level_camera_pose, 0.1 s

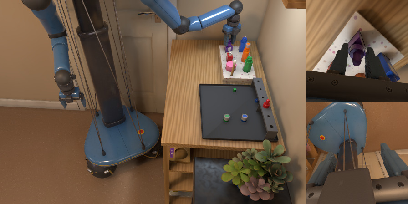R -475 1014 967, -4 99 13, -100 -3 -6, 94. L 419 910 1345, 0 100 0, 92 0 40, 36. Base. Camera 1821, -3 72 69, 100 5 0
R381754492496599513400497494094 L605728586500600500592500540036 B500500500

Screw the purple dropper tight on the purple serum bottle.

L605728586500600500560500580036
